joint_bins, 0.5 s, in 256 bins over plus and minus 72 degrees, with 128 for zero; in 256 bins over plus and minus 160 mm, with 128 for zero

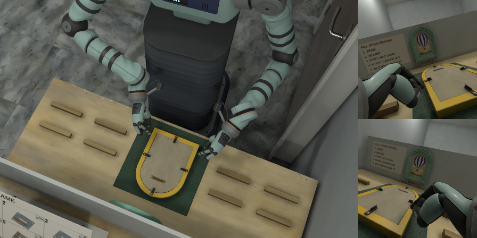R joints 29 35 -60 111 141 60 -90, 457 -27 56, 39 53 -75, 92 -14 37, 0, tips 18 36 68, 15 36 103, 5 37 62. L joints 2 24 -13 110 42 -38 35, 473 164 51, 34 -56 -75, -93 -6 -37, 0, tips 18 -37 67, 15 -40 105, 5 -37 63. Torso joints 282. Base. Camera 992 182 1577, -37 -8 -92, -28 96 3

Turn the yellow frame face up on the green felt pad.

125 132 128 130 127 125 131 0 128 128 128 128 130 129 128 128 128 128 128 128 128 128 128 128 0 128 128 128 128 128 128 128 128 128 128 128 128 128
